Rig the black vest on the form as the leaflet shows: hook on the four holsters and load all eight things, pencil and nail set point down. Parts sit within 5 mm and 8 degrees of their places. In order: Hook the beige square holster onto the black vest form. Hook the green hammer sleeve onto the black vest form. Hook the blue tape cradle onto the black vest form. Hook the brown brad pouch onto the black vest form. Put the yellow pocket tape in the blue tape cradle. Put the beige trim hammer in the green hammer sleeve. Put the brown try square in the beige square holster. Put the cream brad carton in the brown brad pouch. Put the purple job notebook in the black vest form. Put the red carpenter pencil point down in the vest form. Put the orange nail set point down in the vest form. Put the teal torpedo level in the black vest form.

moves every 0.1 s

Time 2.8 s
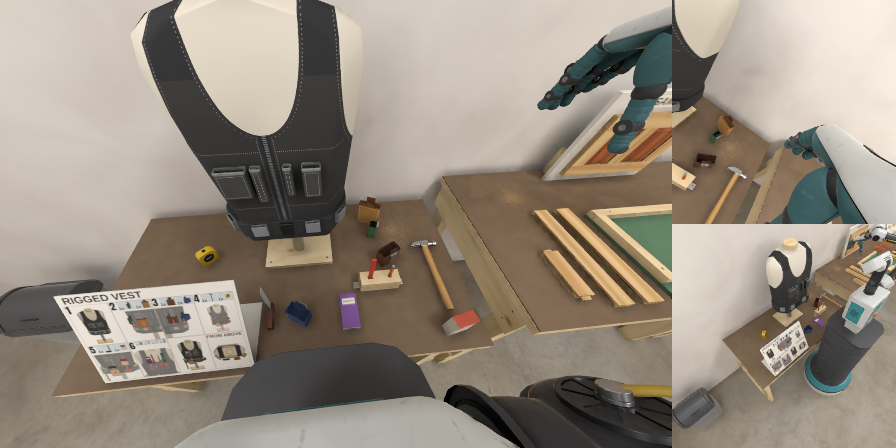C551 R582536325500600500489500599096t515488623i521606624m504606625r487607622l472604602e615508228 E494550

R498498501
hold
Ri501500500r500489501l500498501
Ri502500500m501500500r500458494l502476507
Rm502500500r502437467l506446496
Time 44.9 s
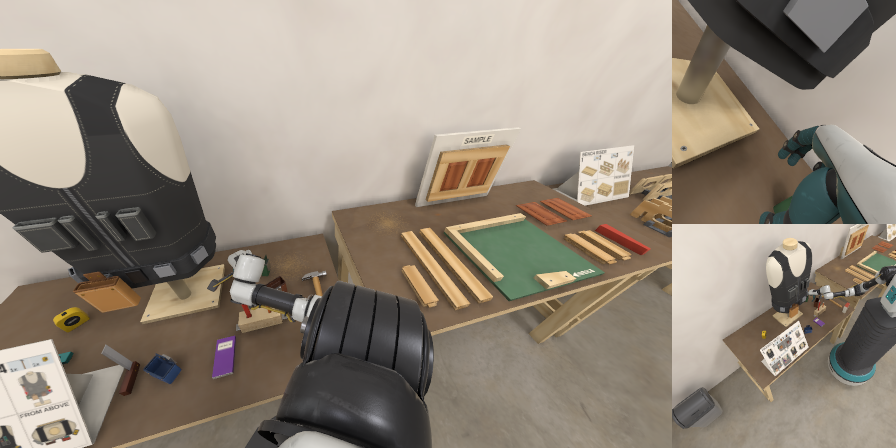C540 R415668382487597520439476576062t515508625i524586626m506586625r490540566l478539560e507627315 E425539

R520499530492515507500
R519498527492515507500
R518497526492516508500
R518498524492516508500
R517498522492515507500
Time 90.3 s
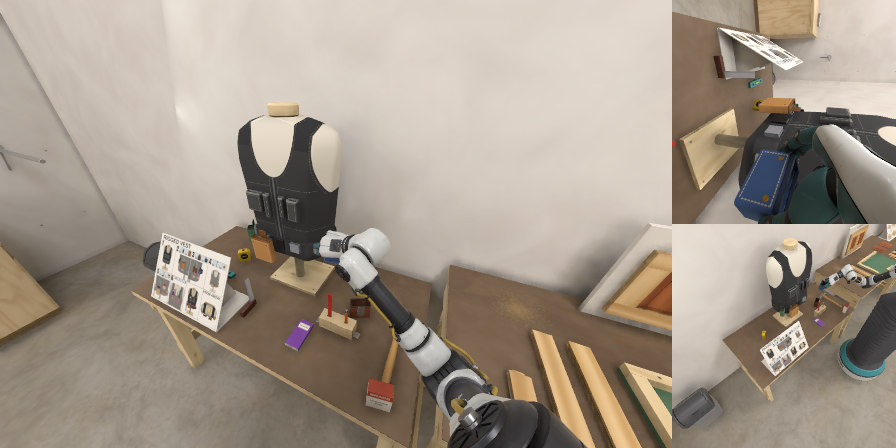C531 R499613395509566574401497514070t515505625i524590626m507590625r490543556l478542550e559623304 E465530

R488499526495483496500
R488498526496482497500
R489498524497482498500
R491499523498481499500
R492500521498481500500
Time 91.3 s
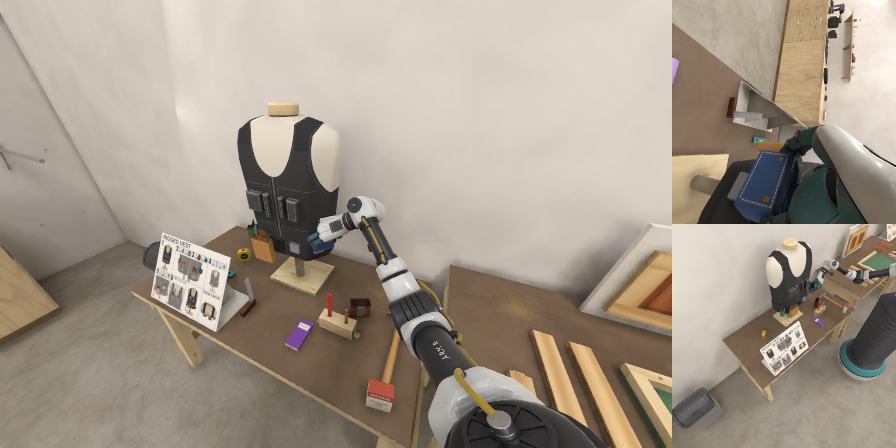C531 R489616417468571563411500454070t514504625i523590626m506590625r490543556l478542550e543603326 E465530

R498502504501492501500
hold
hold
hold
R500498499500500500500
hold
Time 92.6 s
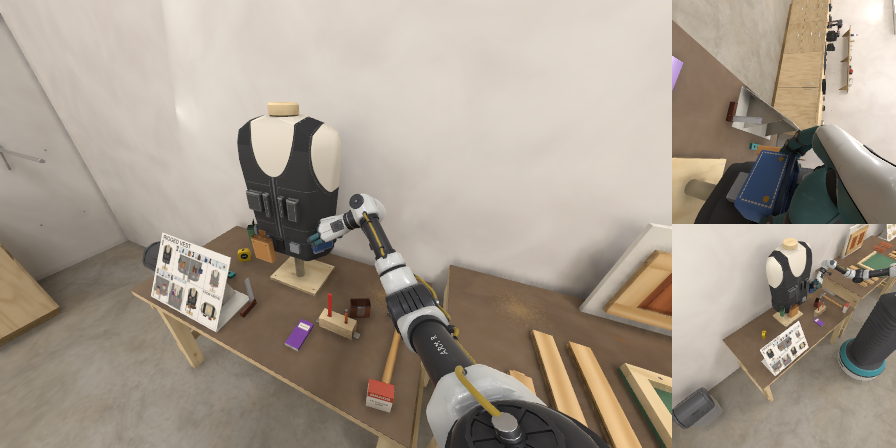C531 R489617418464571561414500450070t514504625i523589626m506590625r490543556l478542550e541600328 E465530

R500497498
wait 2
R499499499
R498500500500501500500t502529497i499485500m500485499
R497501500
R498502499
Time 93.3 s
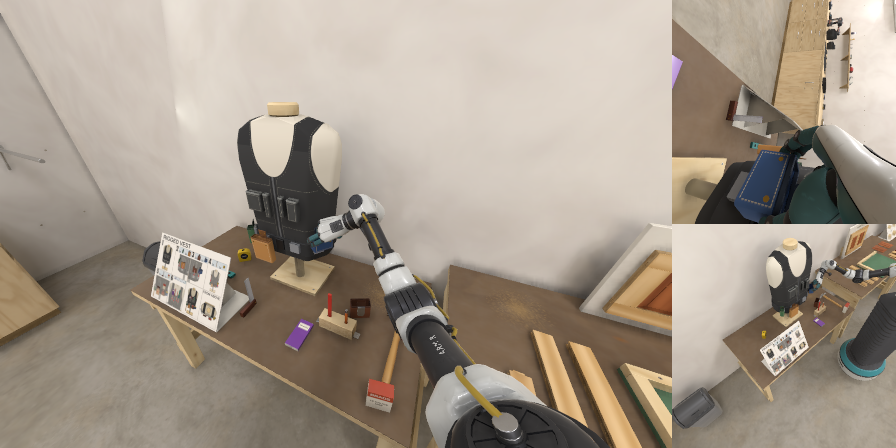C531 R488618418465571561413500451070t515505625i523590626m506590626r490543556l478542550e540600328 E465530

R499503499
R499503500
R499503501
R499503500
R500503498
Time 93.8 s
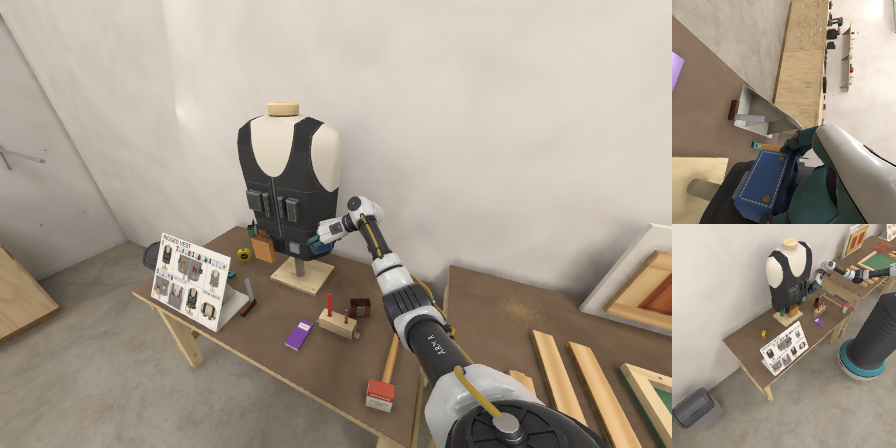C531 R488620419465571561413499450070t515505625i523590626m506590626r490543556l478542550e539600328 E465530

R500504498
R500504498500500500500
R499503498
R499503498
R500503498
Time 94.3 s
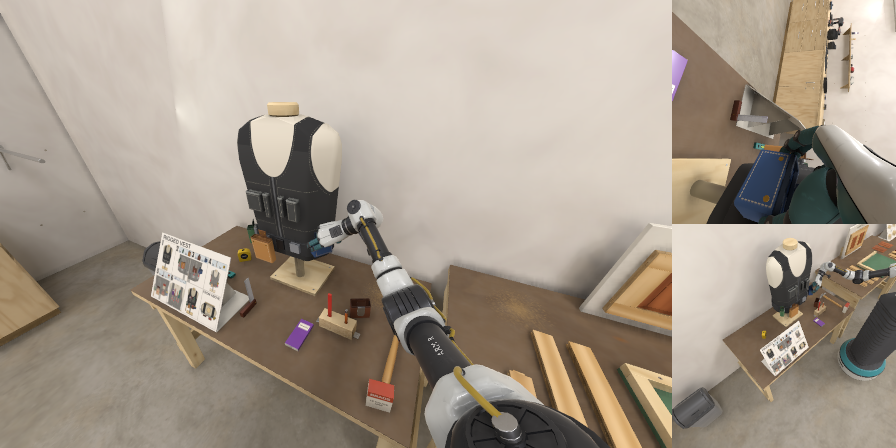C531 R488623419465571561413499450070t515505625i523590626m506590626r490543556l478542550e539601327 E465530

R500504498
R500504498
R500504498
R500503498
R499503498
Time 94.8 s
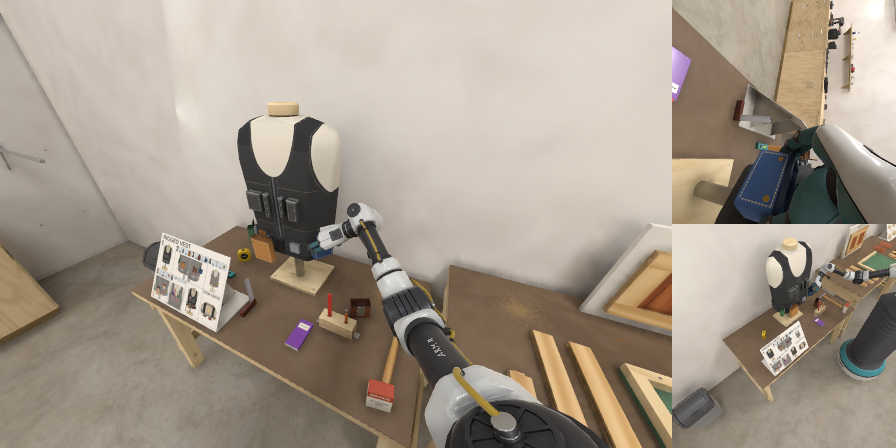C531 R488626419465571561413499450070t515505625i523590626m506590626r490543556l478542550e539602327 E465530

R499504498
R500504498
R500504498
R500503499
R499503498
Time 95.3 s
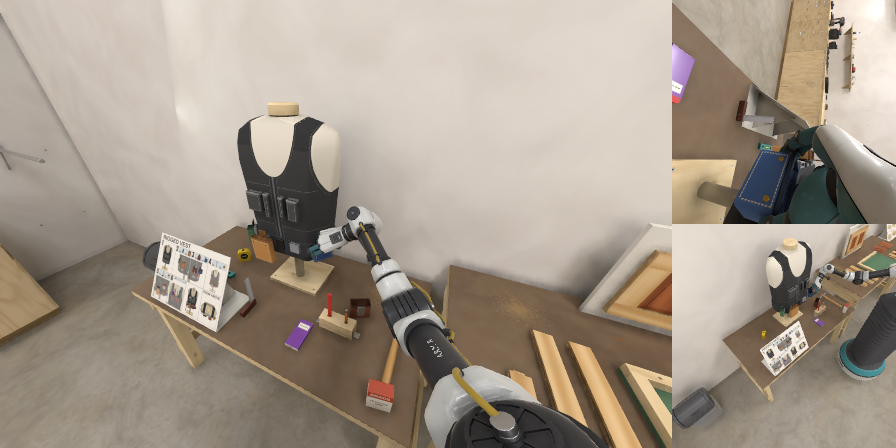C531 R488629419465571561413499450070t515505625i523590626m507590626r490543556l478542550e539602327 E465530

R499503498
R499504498
R500502499
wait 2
Rt501522499i499488500m500488499
R500499498t500507500i500496500m500496500
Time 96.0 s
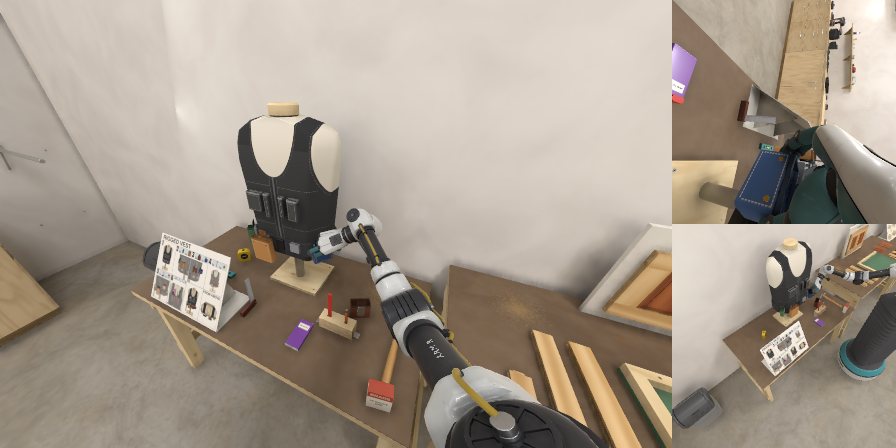C531 R488631419465571561413499450070t515504625i523590626m507590626r490543556l478542550e539603327 E465530

Rt500499500i500501500m500501500
Rt500497500i500503500m500503500
Rt500496500i500505500m500505500
Rt501485498i500512499m500517499r500498503l500498504
Rm500514499r500499503l501497504
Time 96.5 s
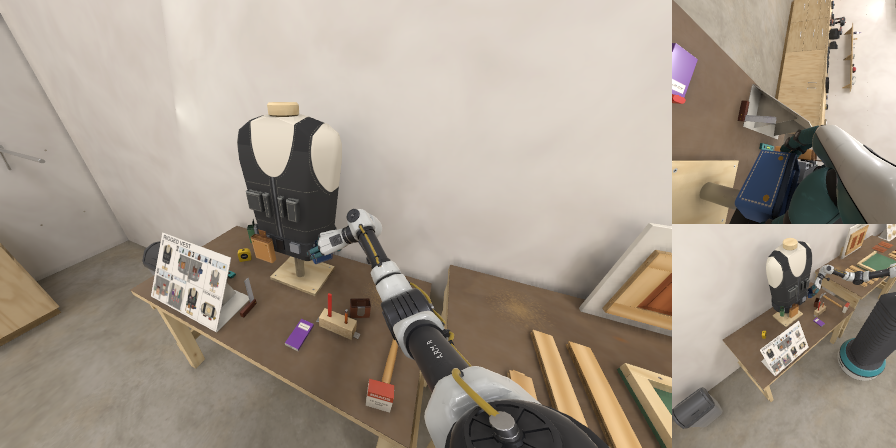C531 R488632419465571561413499450086t515496624i523598626m507599626r490543557l478541551e539603326 E465530

Rt500491499r500498506l500499504
Ri500503499m500501500r500499504l500500502
Rl500500502
Ri500502500r500500502
Rr500500502l501500502
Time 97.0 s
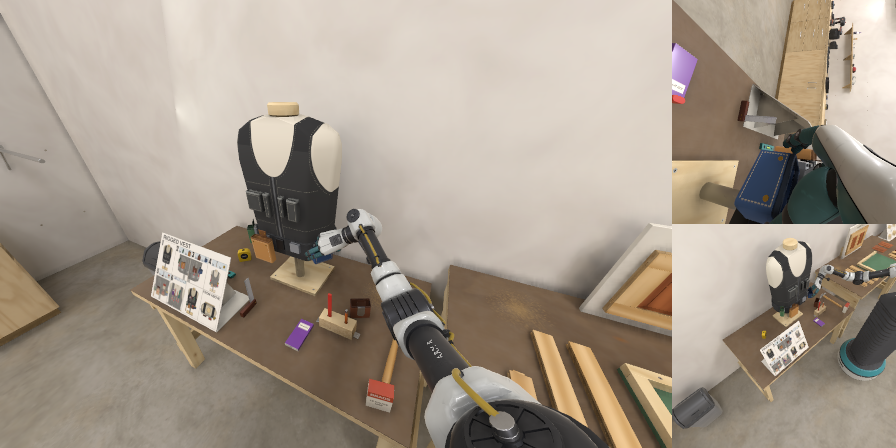C531 R488631419465571561413499450096t515487623i524606624m507607625r490541563l478540556e539603326 E465530

R500497498r500500502
Rr500500502l500500502
R500497497
R501493494
R504489491l501500501
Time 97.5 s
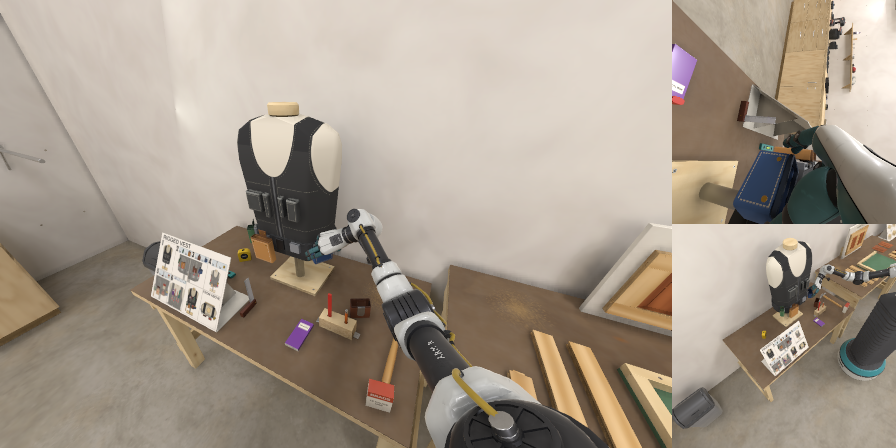C531 R488630418465571561413499450096t515487623i524606624m507607625r490541565l478540559e540603326 E465530

R506486488
R508486486
R513489481498502501500
R519496477495505502500
R526512476492508501500
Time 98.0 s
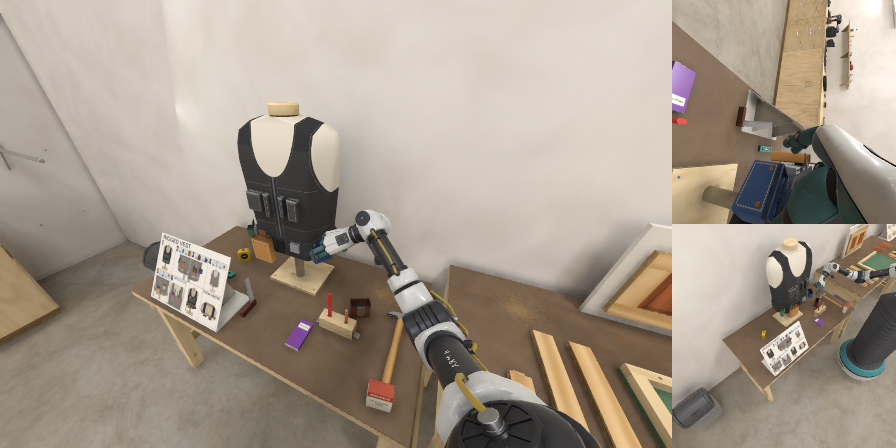C531 R494626410466572560411497454096t515487623i523606624m507606625r490541566l479540559e553607321 E465530

R531528478491510499500
R532537482491511498500
R532539485491512498500
R532541486492513498500
R531542487493513498500
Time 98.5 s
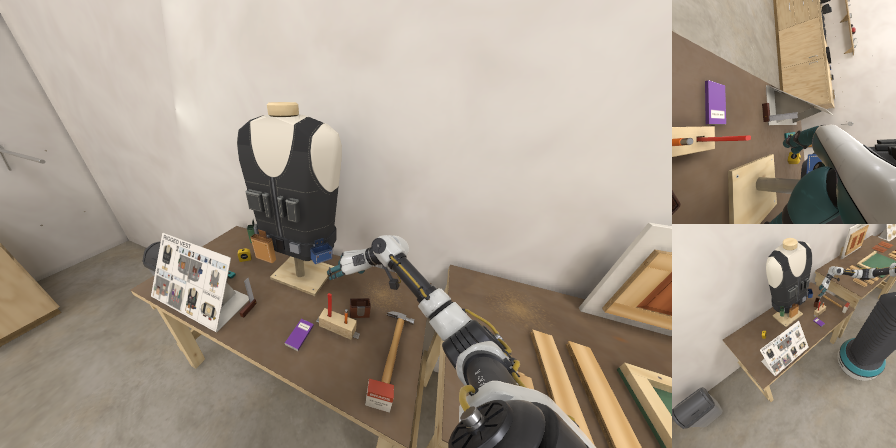C531 R511645402480582553404494474096t515487623i523606624m507606625r490541566l479540559e571610310 E465530

R529543487494513498500
R527543488495512497500
R522540490496510497500
R516536492498508497500
R510528495500505497500
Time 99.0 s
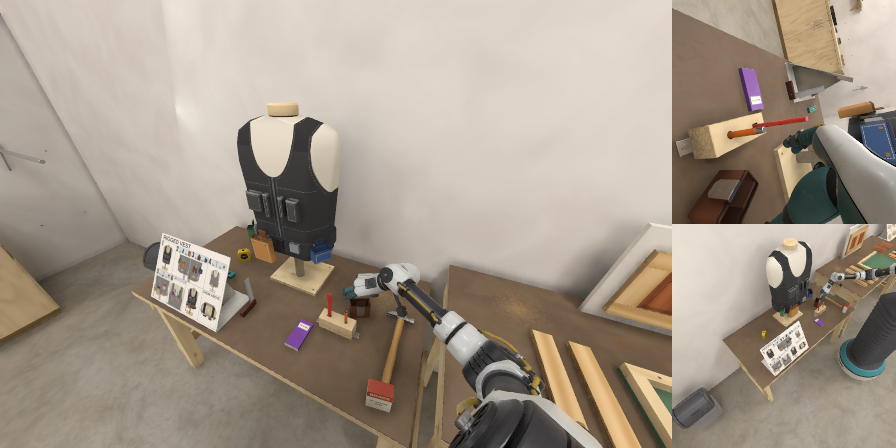C531 R525667397494587549400496494096t515487623i523606624m507606625r490541566l479540559e576614302 E465530

R506522496501503497500
R502511498
R500503498501500499500
R499498499
hold
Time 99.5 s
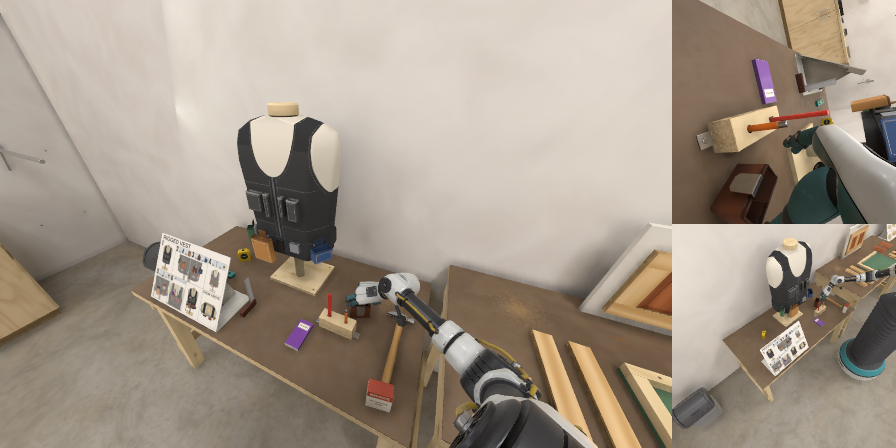C531 R527674396497587550400499496096t515487623i523606624m507606625r490541566l479540559e575617300 E465530

hold
hold
hold
R499499500
hold
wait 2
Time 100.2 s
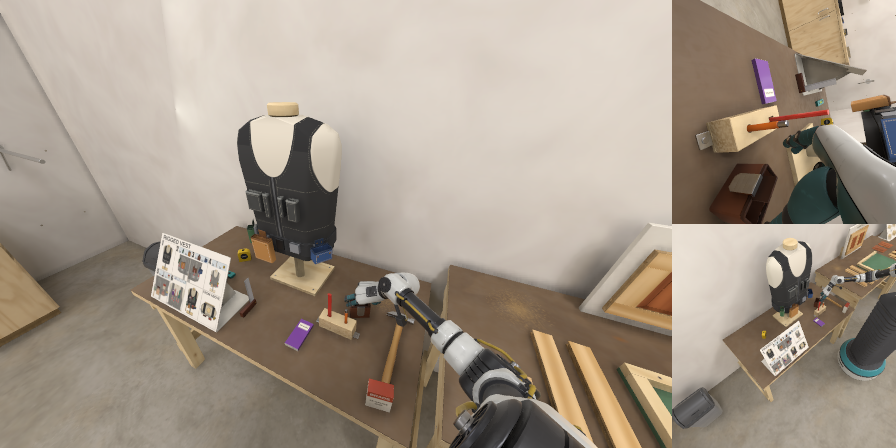C531 R527674396497587550400499496096t515487623i523606624m507606625r490541566l479540559e575617301 E465530

R499509506500501500500t500501500i500499500m500499500
R499520513
R499526516
R499526516
R499522512
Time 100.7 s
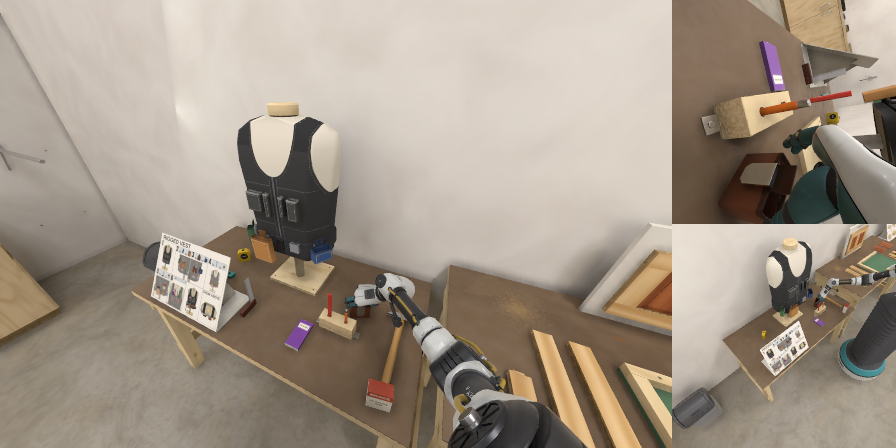C531 R526686403498587550400499497096t515488623i523605624m507606625r490541566l479540559e563619306 E465530

R499516508
R499507503
hold
hold
hold
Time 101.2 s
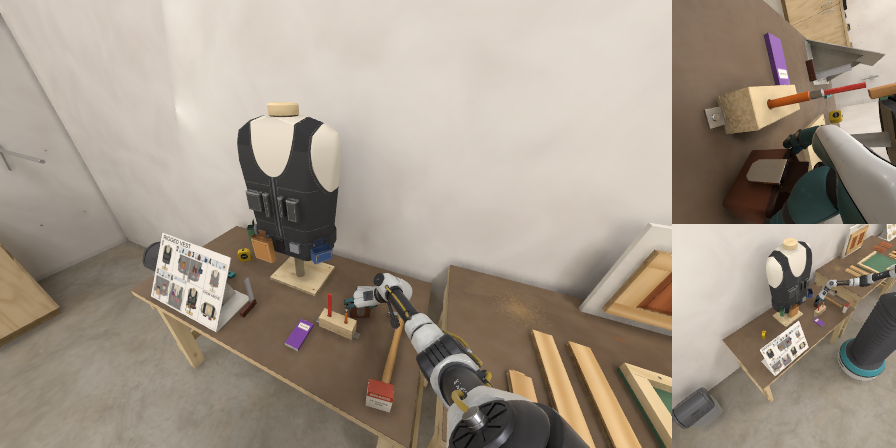C531 R526689405498587550400499497096t515488623i523605624m507606625r490541566l479540559e557619310 E465530

hold
R500498499
R501498499
hold
R500497498
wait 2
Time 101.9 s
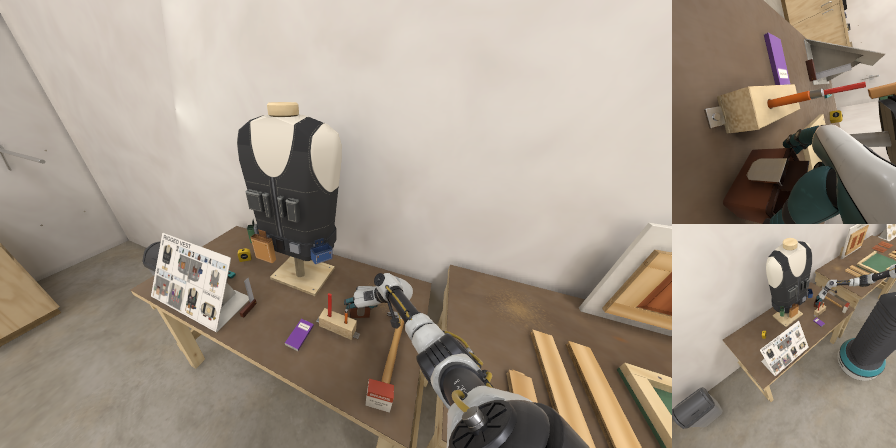C531 R526689405498587550400499497096t515488623i523605624m507606625r490541566l479540559e557619310 E465530

hold
Rt500508502i500491501m500495500
hold
Ri500493501m500495500
Rt501498500i501500500m500495500
Rm500495500
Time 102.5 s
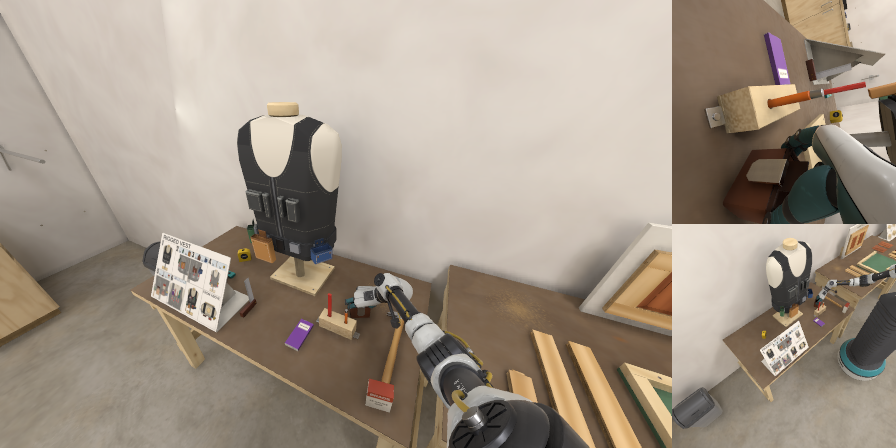C531 R527689405498587550400499497090t515494624i524598625m507599625r490541566l479540559e557619310 E465530

Rm500495500
Rt500499500i499500500m500495500
Rm500495500
Rm500495500
Ri500499500m500499500
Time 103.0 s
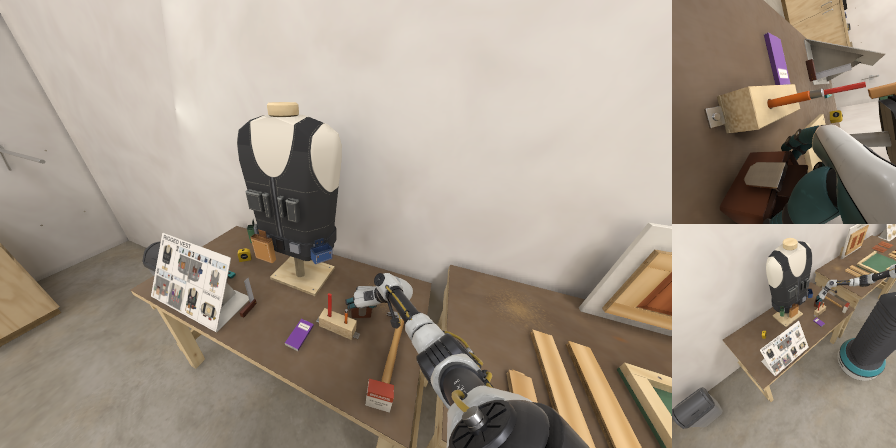C531 R527689405498587550400499497088t515492624i523598625m506592625r490541566l479540559e557619310 E465530

Rt500511502i500493501m500496500r500500499l500500499
Rt500523503i500488501m500491499r500500497l500500497
Rt500530502i499485501m500485498
Rt500525502m500484498r500500497l501500498
R500494498t500526500i499486500m499481497r500500497l501501498
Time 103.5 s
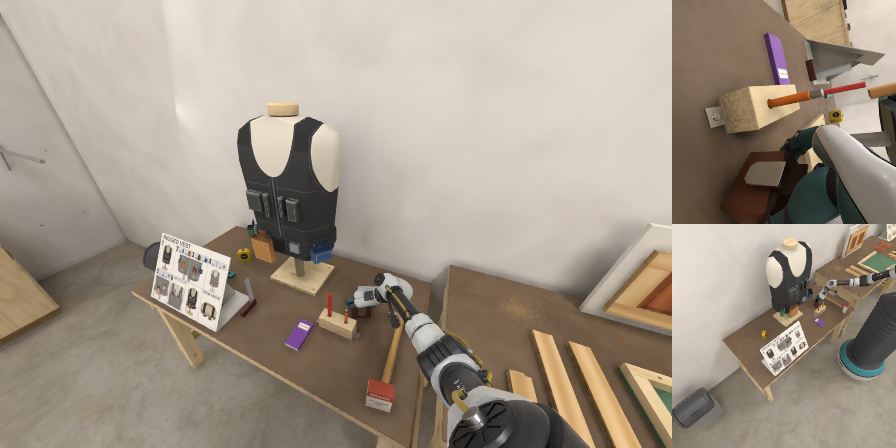C531 R526689405498587550400499497077t515499626i523592626m507592625r490541562l479540556e557619310 E465530

R500486499l500500498
R500477498499499500500r500500497l500500498
R502470497498497500500m500483498l500500498
R505465491495494500500r500501497l500501498
R509459485492490499500
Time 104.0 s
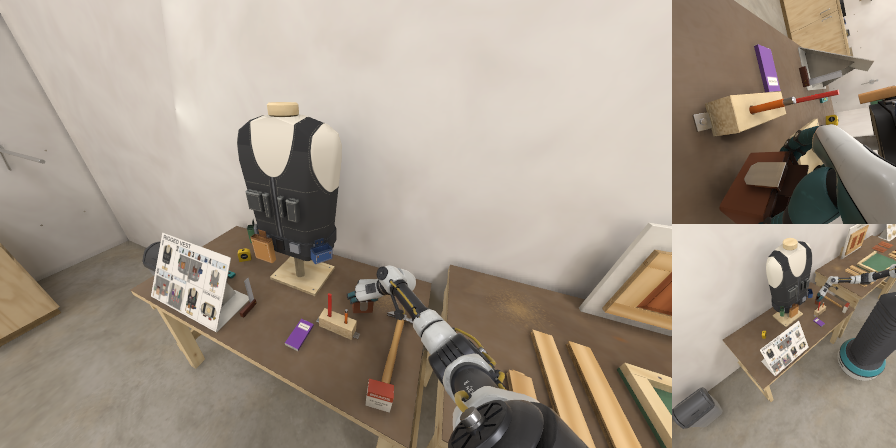C531 R528678404496588547400499493077t515499625i523591626m506590625r490541558l479540553e564616309 E465530

R510461476489487498500
R506468470489485496500r499501498l500501498
R499476465490485496500
R492484462492484496500
R483490460493484497500
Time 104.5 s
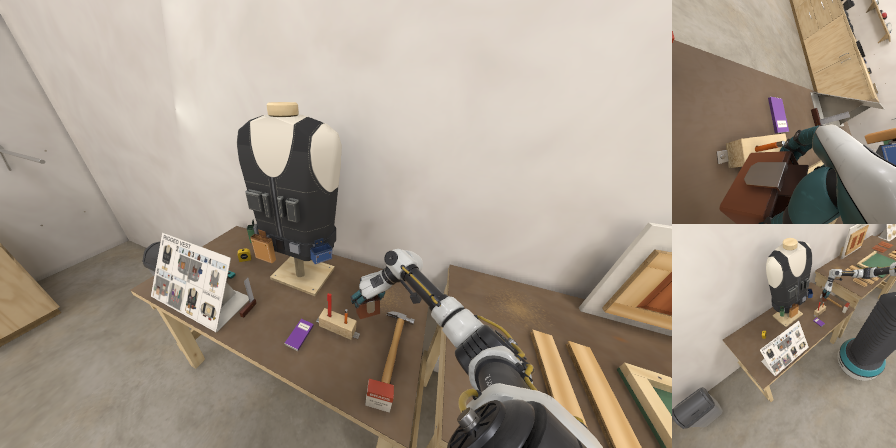C531 R529664388492595530406502467077t515499625i523591626m506590625r490542556l478542551e575610308 E465530

R474497460495484498500
R465503461498486500500
R460508464500488502500
R458513469502491504500
R457517473504493506500
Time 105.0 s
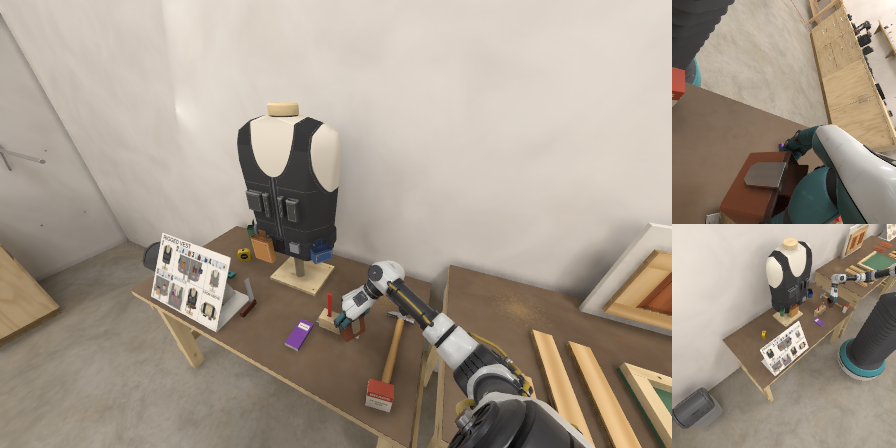C531 R512667369485596525416501446077t515499625i523591626m506590625r490542556l478542551e572618302 E465530

R458520476505495507500
R459523478506497507500
R464524481507499506500
R470524485508500506500
R478522489507501505500
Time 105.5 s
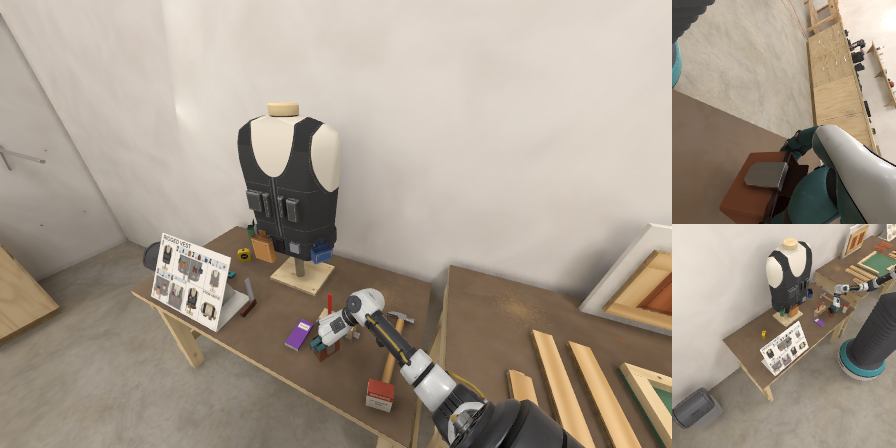C531 R492679359473590535418498442077t515499625i523591626m506590625r490542556l478542551e560631290 E465530

R486520492506501503500
R492513495504501502500
R497506497
R499500499501500500500
hold
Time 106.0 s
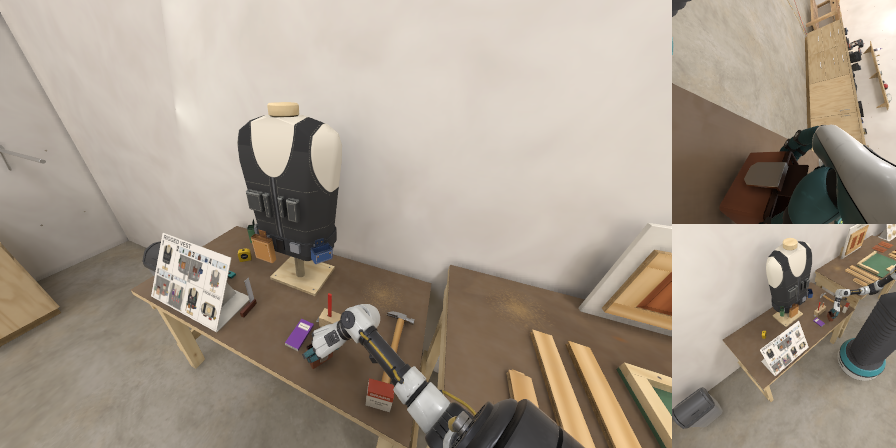C531 R488686357471587540418498443077t515499625i523591626m506590625r490542556l478542551e557634285 E465530

Rt499526501r500501500
hold
hold
R499498500
hold
R499499500
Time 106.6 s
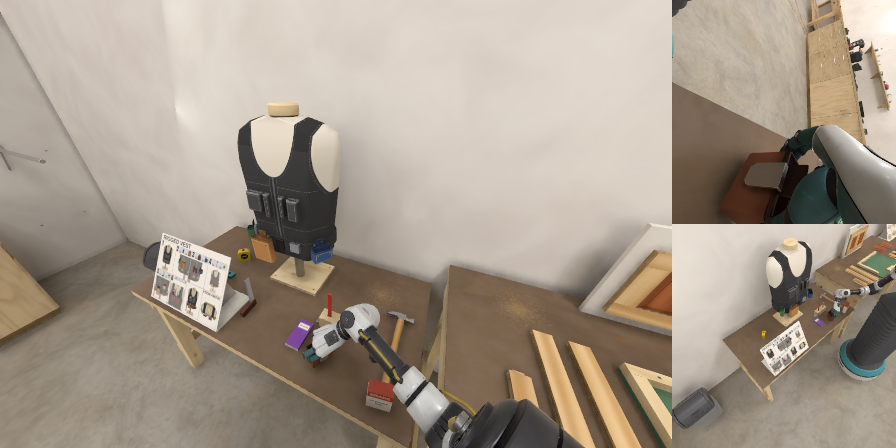C531 R488685358471587540418499443077t515499625i523590626m506590625r490543556l478542551e556634285 E465530

hold
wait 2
R499499499
R499501498500499500500
R498503498
R498503498500499500500
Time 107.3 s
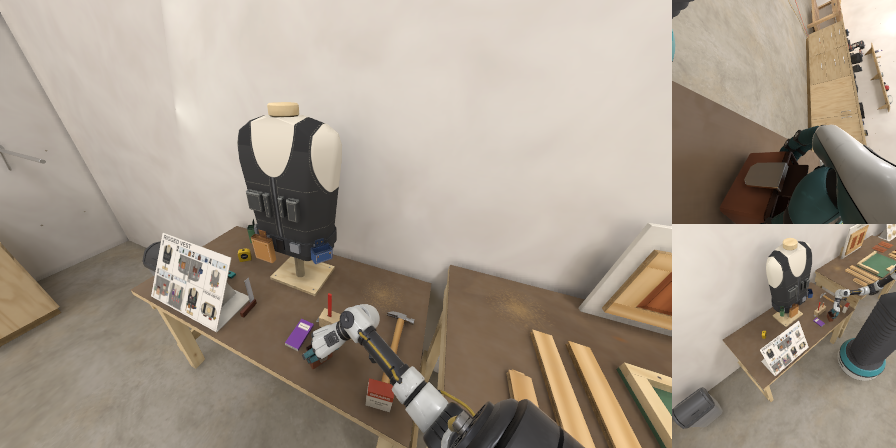C531 R487687357470587540418499442077t514499625i523590626m506590625r490543556l478542551e556635285 E465530

R498503499
R499503499
R499504499
R499504499500499500500
R499502499
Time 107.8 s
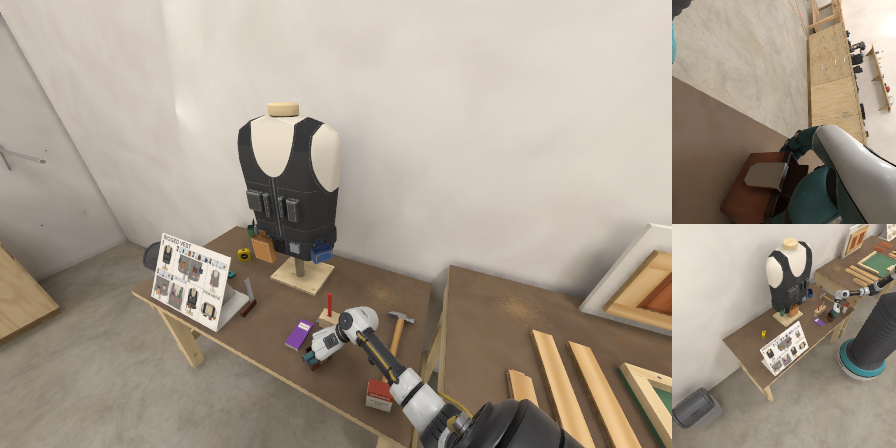C531 R487689357470587540419498442077t514498625i523590626m506590625r490543556l478542551e554635285 E465530

hold
Rt501526501
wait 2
Rt501513501i500494500m500492499
Rt499500500i500500501m500499500
Rt500498500i500502500m500502500
Rt500497500i500504500m500504500
R500500499t501494499i500512499m500515500r500499502l500499501
Rt502493498i500510499r500497503l501497503
Ri500506499m500508500r500498506l501498505
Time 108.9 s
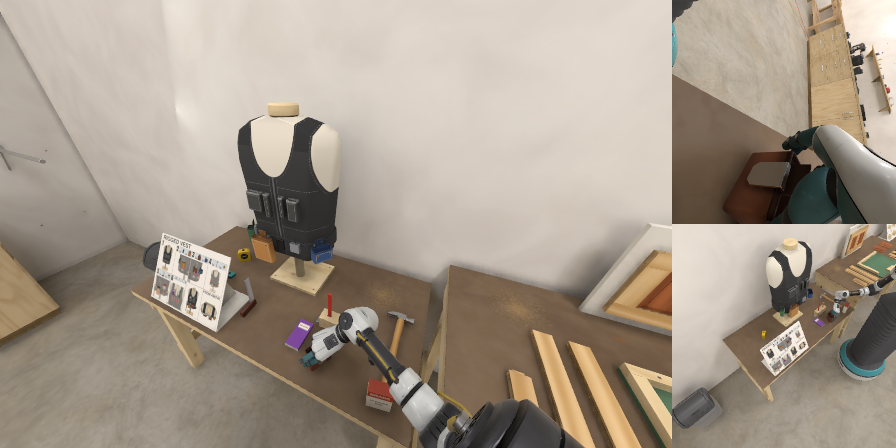C531 R487690357470587539419498441096t515489623i523603625m506605625r490540558l478540553e554635285 E465530

Ri501503499r500499504
Rt500500501r500500503l500500502
Rr500500502l500500503
Rr500500502
Rr500500502
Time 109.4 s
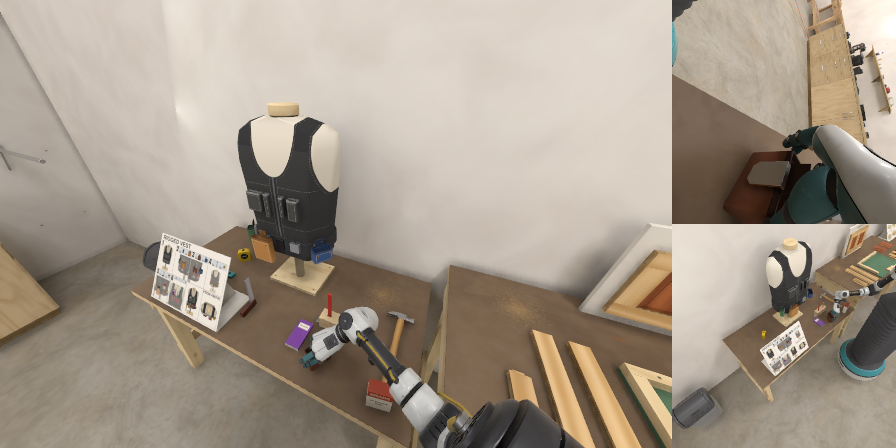C531 R487690357470587539419498441096t515489623i524605624m506606625r490540564l478539558e554635285 E465530

Rr500500502l500500502
Rr500500502
Rl501500501
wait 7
R500498499
hold
R501495497
R502489495
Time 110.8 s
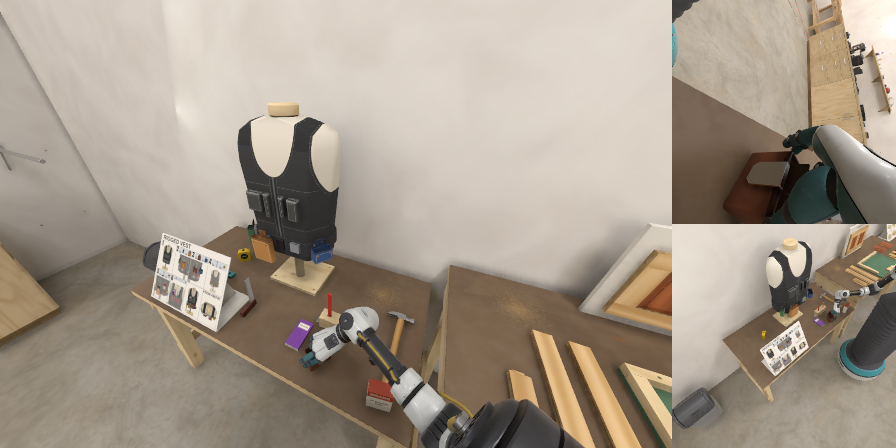C531 R488688357470587539419498441096t515489623i524605624m506606625r490540566l479539560e555635284 E465530

R504484493
R504482492500500501500
R505481492
R505479492500501500500
R503477497499504499500
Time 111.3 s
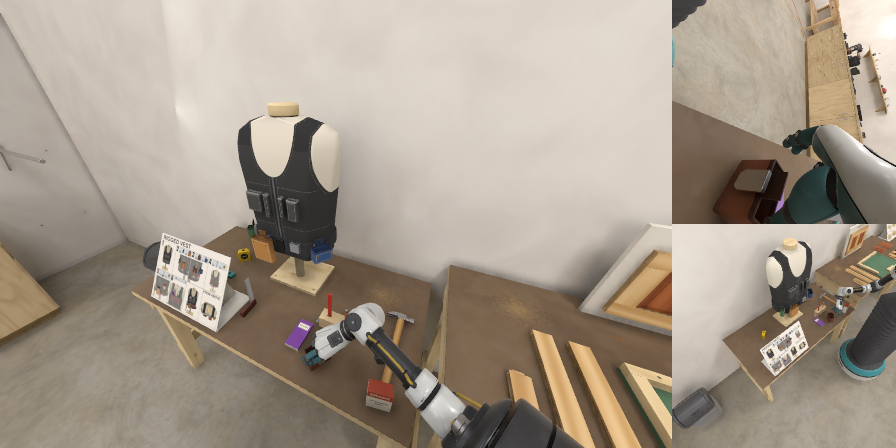C531 R490679353470587540418498442096t515489623i524605624m506606625r490540566l479539560e563633283 E465530

R498476506498510498500
R494474516498514498500
R490470524500516498500
R489467529501516499500
R489468528501515500500
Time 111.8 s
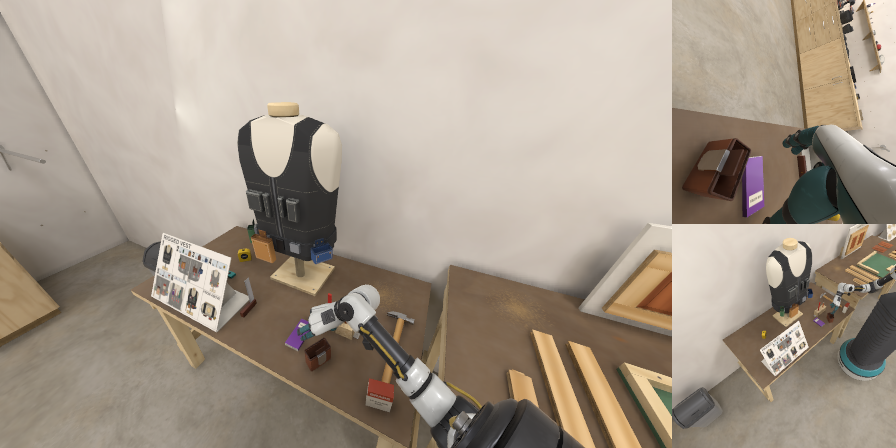C531 R487665364483588545406499465096t515489623i524605624m506606625r490540566l479539560e559633287 E465530

R490471525501514500500
R492476521502511501500
R495483514502508501500
R498492506
hold
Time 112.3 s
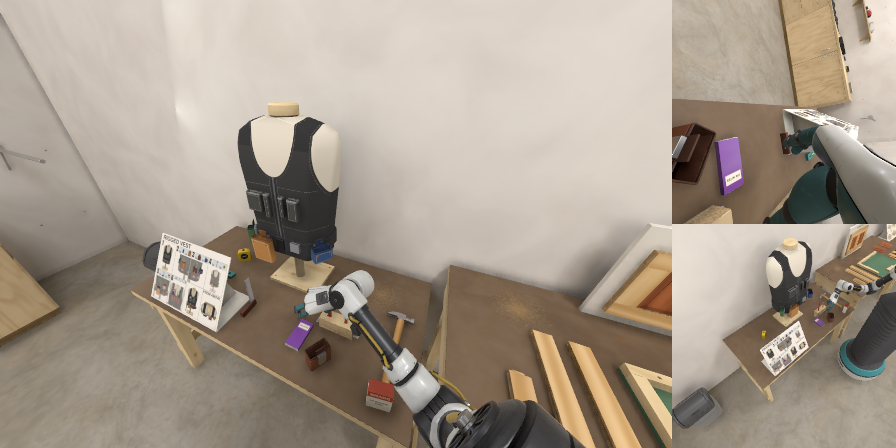C531 R485656372489587548402499479096t515489623i524605624m506606625r490540566l479539560e553633291 E465530

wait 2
R499498499
hold
B501502498
B503506495
B506510491
B509514487
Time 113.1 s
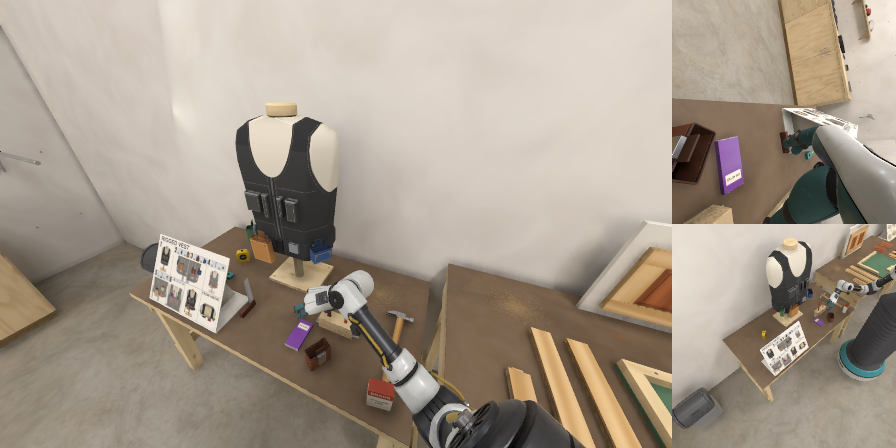C531 R484656372488587548402499479096t515489623i524605624m506606625r490540566l479539560e551633291 E465530

B512519484
B514523480
B516527476
B519530473
R499499499 B521533471
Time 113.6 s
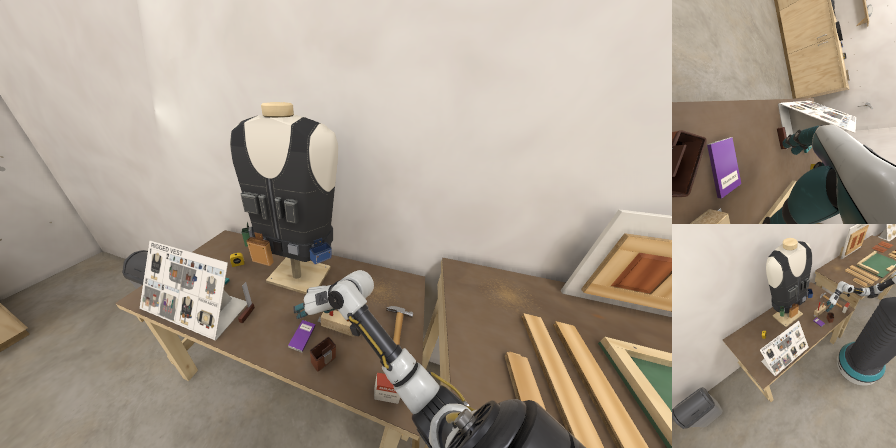C531 R484656372489587548402499479096t515489623i524605624m506606625r490540566l479539560e552633291 E465530

B524538466
B526541463
B528543462
B531547458
B532549456
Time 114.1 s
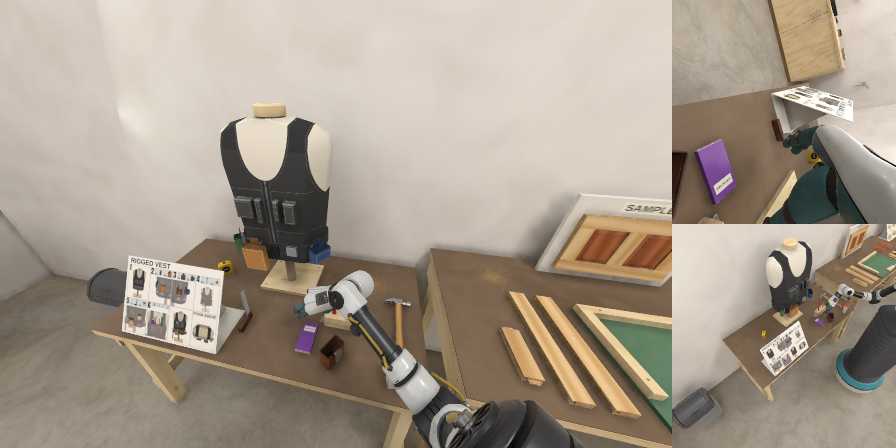C531 R484656372488587548402499479096t515489623i524605624m506606625r490540566l479539560e552633291 E465530

B533552454
B535553452
B537556450
B538557449
B539559447
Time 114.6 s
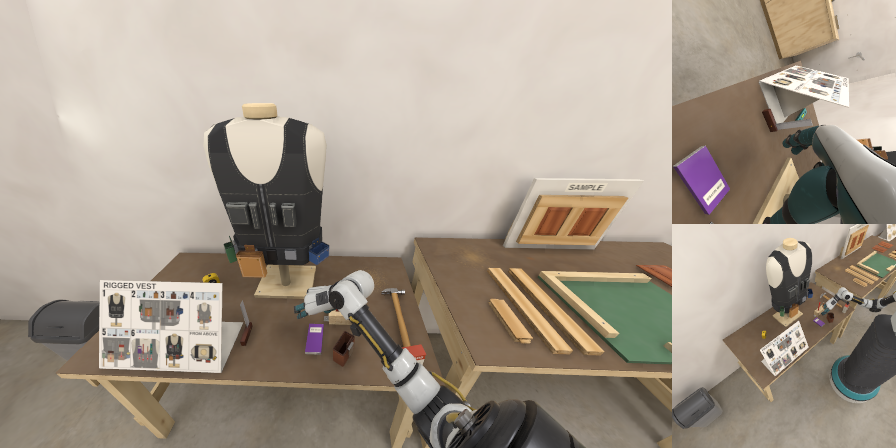C531 R485656372488587548402499479096t515489623i524605624m506606625r490540566l479539560e552633292 E465530

B540560445
B541561445
B540561445
B541561445
B542562444
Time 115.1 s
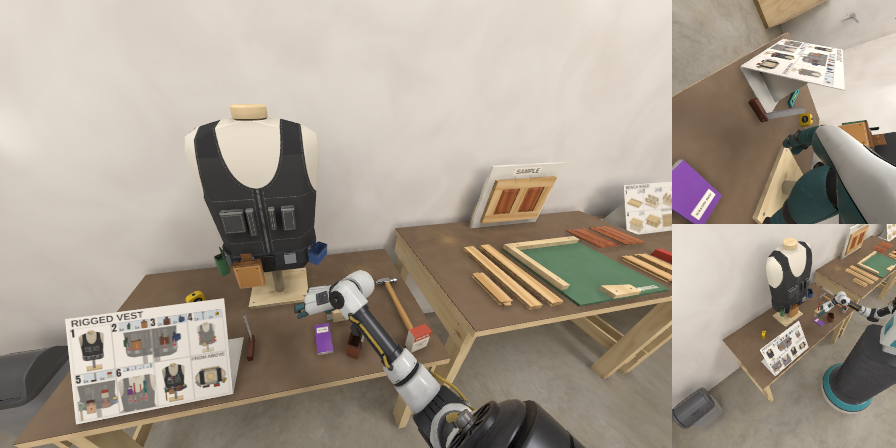C531 R485656372488587548402499479096t515489623i524605624m506606625r490540566l479539560e552633292 E465530

B540561445
B541562444
B540560445
B539559447
B539558448
